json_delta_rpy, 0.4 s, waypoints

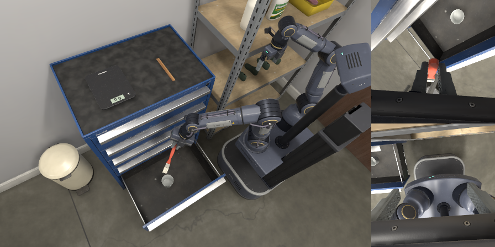R 306 41 996, 0 0 -100, 0 -100 0, 110. L 232 629 756, 7 34 -94, -65 -70 -30, 15. Camera -128 889 1795, 38 -32 -87, -53 -84 8

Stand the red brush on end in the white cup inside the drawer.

{"right": {"position": {"x": 0.0, "y": -0.1, "z": 0.0}}, "left": {"position": {"x": -6.4, "y": 40.9, "z": -147.3}, "rotation": {"roll": -7.1, "pitch": -10.6, "yaw": 20.0}, "grip": 0.00}}
